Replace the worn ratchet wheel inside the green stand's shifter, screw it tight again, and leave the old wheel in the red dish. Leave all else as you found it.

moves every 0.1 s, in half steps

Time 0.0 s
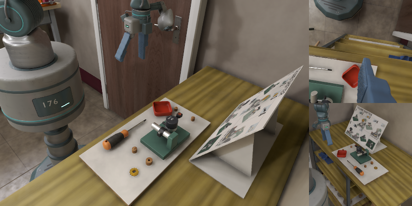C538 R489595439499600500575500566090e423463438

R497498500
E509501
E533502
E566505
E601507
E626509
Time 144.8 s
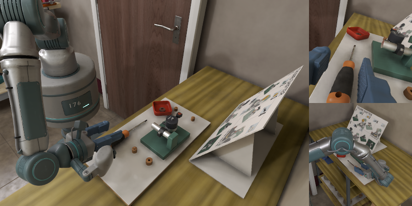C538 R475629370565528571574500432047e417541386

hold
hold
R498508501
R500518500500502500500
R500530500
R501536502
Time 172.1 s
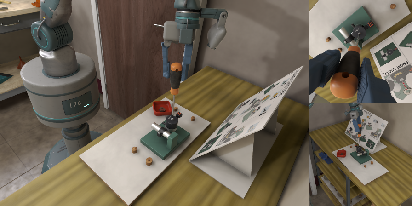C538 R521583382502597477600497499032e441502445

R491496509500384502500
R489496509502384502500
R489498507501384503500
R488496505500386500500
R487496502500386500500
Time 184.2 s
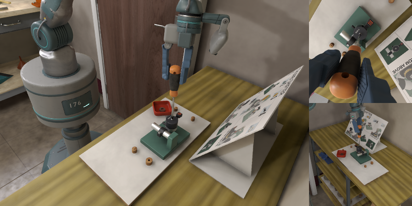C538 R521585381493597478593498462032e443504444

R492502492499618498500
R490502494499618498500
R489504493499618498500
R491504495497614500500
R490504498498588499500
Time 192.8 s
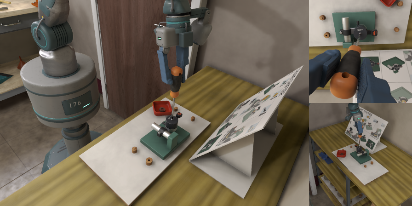C538 R521585382512597481588498547031e435499446

hold
hold
R497494501500504500504
R497486501
R496482500
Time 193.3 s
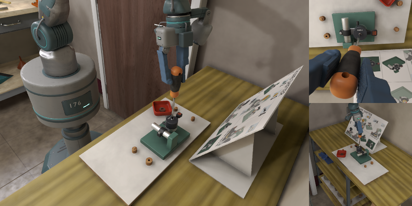C538 R521585383512597481589498546032e435499446

R492478502
R488474505498508499500
R484468509497514501500
R478466511499528502500
R472468513503540499500
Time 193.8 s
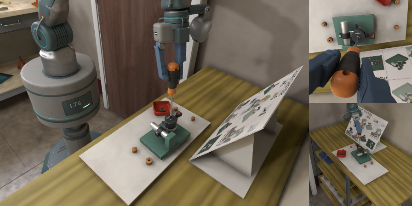C538 R518582384510597480594497534032e433497448

R455476503515548491500
R439470488529550482500
R423496470545550475500
R421540457556548471500
R420564455562546471500
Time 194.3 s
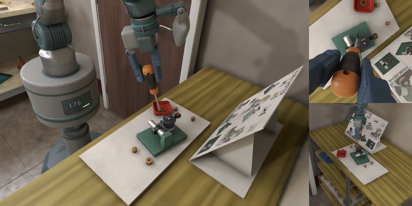C538 R501584378526596507596475485032e423495443

R421568459564544475500
R425572468566540479500
R431584472570536484500
R438596476575532487500
R445606480575526487500
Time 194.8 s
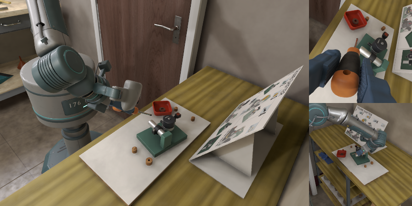C538 R483606370551571549579485440032e419507416

R453614488570518483500
R462616494563510479500
R474610499550504475500
R482596503535502477500
R490566506518500484500
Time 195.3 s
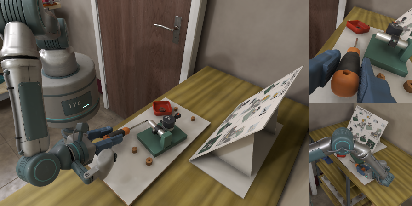C538 R475634368565530570573500432032e417541386

R494538509507500493500
R499518507
R500512503
hold
hold
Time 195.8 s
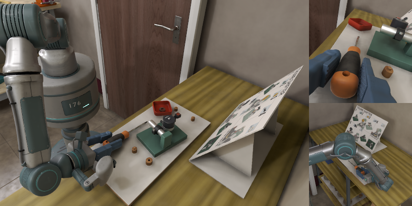C538 R475638368565528571573500432032e418548383

hold
hold
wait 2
R502498504
R505498504
hold
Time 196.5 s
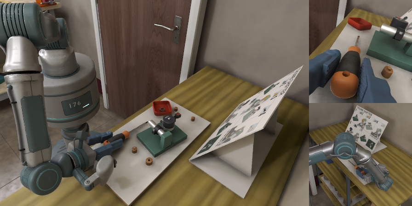C538 R476638369565528570573500432032e418547383

hold
hold
R499496501500500500516
hold
R500498503
hold
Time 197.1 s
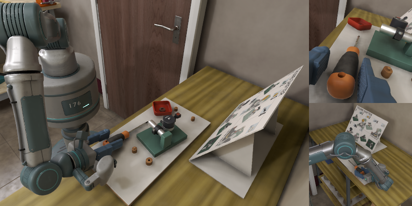C538 R476638369565528570573500432048e418547383

hold
hold
hold
R502496501
R502492501
R502482501
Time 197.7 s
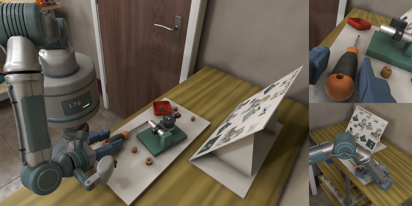C538 R476638368565528570573500432048e418547383

R499464504497500500500
R498442506495500503500
R494428508490500510500
R489426512480500517500
R487434515475500523500
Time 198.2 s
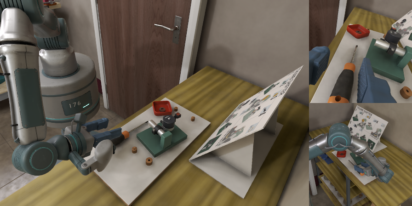C538 R475624370563538567573500432048e416532391

R486440518473500524500
R487448515473500524500
R485450514474500524500
R487458512478500520500
R493470510485500514500
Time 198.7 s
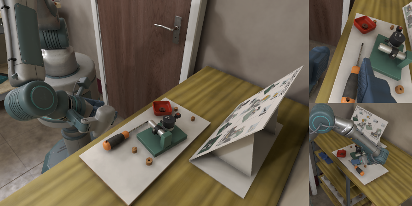C538 R471611373553565555573500431048e414511409

R497484506491500508500
hold
hold
hold
hold
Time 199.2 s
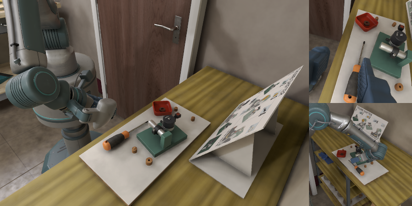C538 R471609373550569553573500431048e414508412

hold
hold
hold
hold
hold
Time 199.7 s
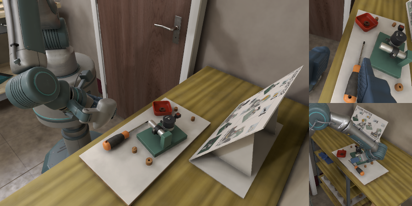C538 R471609373550568553573500431048e414508412

done
